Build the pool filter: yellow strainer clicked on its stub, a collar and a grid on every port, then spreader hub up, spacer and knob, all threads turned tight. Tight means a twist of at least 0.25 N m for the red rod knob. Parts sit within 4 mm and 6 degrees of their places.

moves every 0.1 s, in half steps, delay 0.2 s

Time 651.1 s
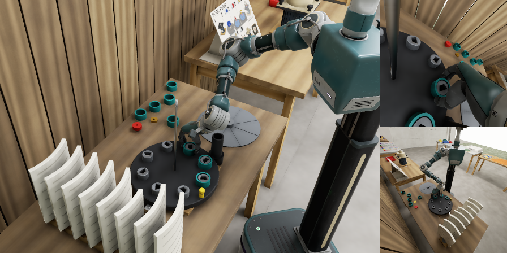C540 R507762525501600498428502569047t515512624i524574625m506574625r490543555l478542551e548689584

R501450508t500494500i500508500m500508500r500499502l500499501
R500440522500502500500t500490500i500513500m500513500r500496503l501497503
R495446550500506500500t500493500r500499505l501498505
R491462575500510500500t500498500m500506500r500499504l500499503
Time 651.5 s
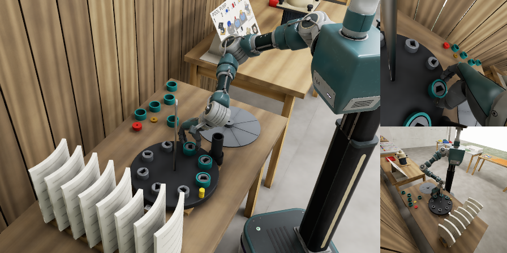C540 R507756526501600498428502569055t515509625i524579625m506579625r490543556l478541551e547687586

R489482595502512500500r500501505l500500502e529456562
R486498604502514500500l500500502e533456561
R483506609500514500500r500501503e539460558
R483510609500514500500r500500502l501500502e540464552
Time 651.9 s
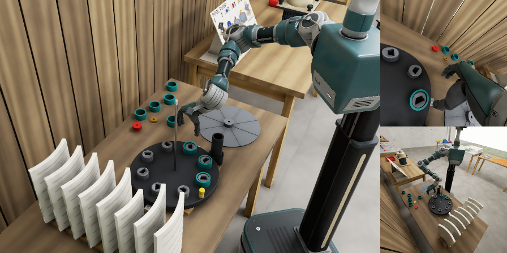C540 R505748541501600498433502574071t515503625i524589625m506589625r490541562l478539556e552679597

R483510609500514502500e538464544
R482510607502514502500r500499501l500500502
R483510609502514500500r500499501
R481512609500514500500l500500501
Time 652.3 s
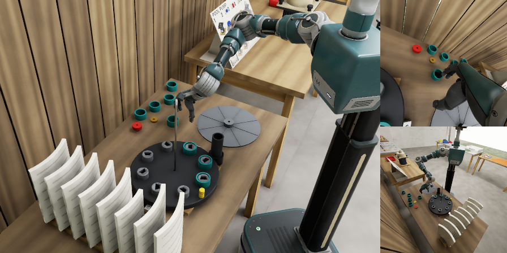C540 R501750564500600498441502581071t515504625i524589625m506589625r490541565l479539558e560671608

R480514607500514502500
R482514607500514502500
R482516607500514500500
R482516607502514500500
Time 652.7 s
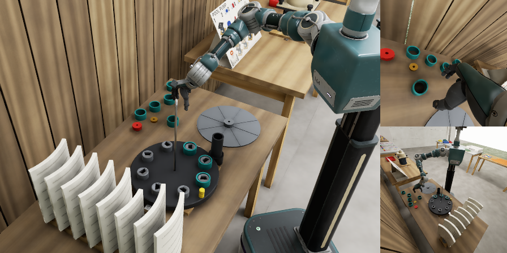C540 R496753587500600499449501586071t515504625i524589625m506589625r490540566l478539559e566666614

R482514607502514502500
R482514607500514502500e498496500
R482516607500512502500
R480516605502512502500
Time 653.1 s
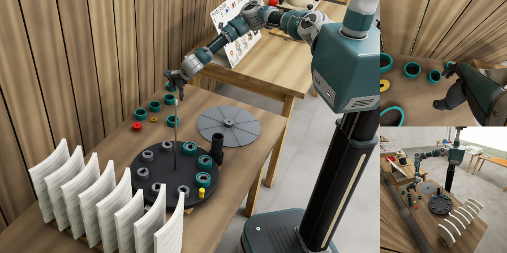C540 R492757611500600499459501591071t515504625i524589625m506589625r490540566l478539559e569664616

R485518598502512500500
R487516586500512500500
R489514565500508502500
R492514546502506502500
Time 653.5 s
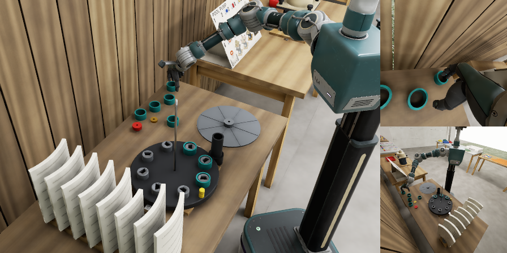C540 R488761633500600499467501594071t515504625i524589625m506589625r490540566l478539559e567666614

R497514527
R500512512500502500500
hold
R504500499
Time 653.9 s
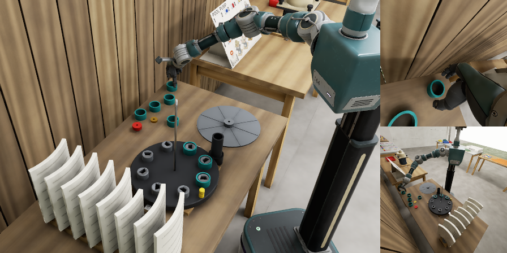C540 R486765645500600500472500596071t515504625i524589625m506589625r490540566l478539559e564670611

hold
hold
R501502496t500502500i500497500m500497500
R501508496t500504500i500495500m500495500
R501512494t500504500i500495500m500495500
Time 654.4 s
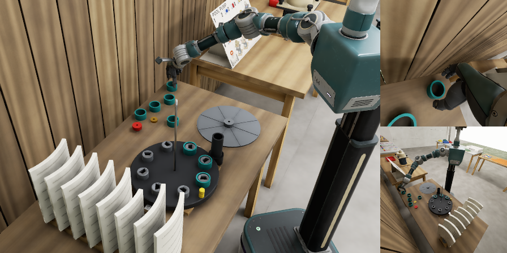C540 R486766645500600499472501596071t515504625i524589625m506589625r490540566l478539559e563671610

R503514495t500504500i500495500m500495500
R504516497t500504500i500495500m500495500
R504516497t500504500i500495500m500495500
R502512498t500504500i500495500m500495500
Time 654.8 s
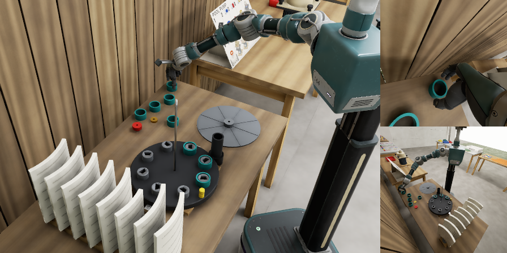C540 R486768645500600499472501596061t515508625i524583625m506584625r490540566l478539559e562673609

R502508498t500504500i500495500m500495500
R502504498t500504500i500495500m500495500
Rt500504500i500495500m500495500
R504498497t499500500i500499500m500499500
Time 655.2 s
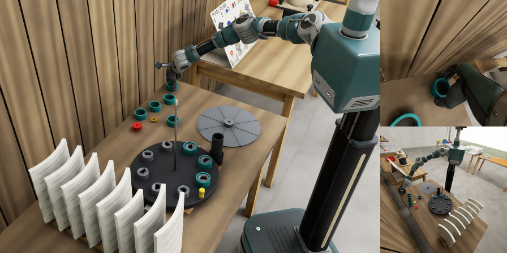C540 R486772645500600499472501596050t515512625i524577625m506577625r490540566l478539559e561675607

Rt500507499i499498499m500498499r500500499
Rt501514498i499495499m500495498r500500497l501500497
Rt502519497i499492498m500492497
R504494497t501517498m500492498r500500497
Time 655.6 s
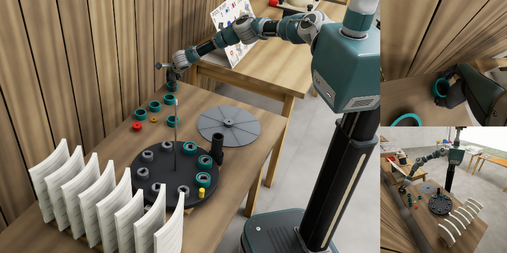C540 R486772645500600499472501596047t515513625i524575625m506575625r490540566l478539559e561675607

R503480493t501518498i499490499m500490498r500500497l501501497
R505464485500496500500t501518497r500500497
R511452459500488500500r500500497l500500498e522456533
R517448434502480502500r500500497l500500498
